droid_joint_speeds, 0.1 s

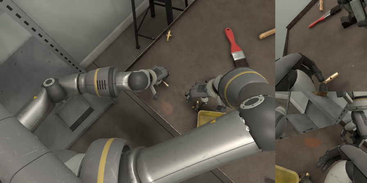R joints -3 121 -26 104 -5 42 69, 448 -426 47, -21 -1 -98, 38 92 -9, 35, tips 12 16 105, 20 62 105, 5 63 106, -8 33 55, -17 33 49. L joints 93 -13 -91 78 36 -65 52, 554 -293 33, 0 0 -100, -70 71 0, 0, tips 15 -31 91, 17 -45 91, 5 -38 54, -8 -35 48, -18 -34 44. Torso joints 149. Camera 240 -333 875, 30 17 -94, -1 -98 -18

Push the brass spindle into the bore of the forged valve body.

[-0.14, 0.10, 0.06, 0.08, -0.06, -0.14, 0.04, 0.57, 0.000, 0.000, 0.000, 0.000, 0.000, 0.000, 0.000, 0.000, 0.000, 0.000, 0.000, 0.000, 0.000, 0.000, 0.000, 0.00, 0.00, 0.00, 0.00, 0.00, 0.00, 0.00, 1.00, 0.000, 0.000, 0.000, 0.000, 0.000, 0.000, 0.000, 0.000, 0.000, 0.000, 0.000, 0.000, 0.000, 0.000, 0.000, 0.000]
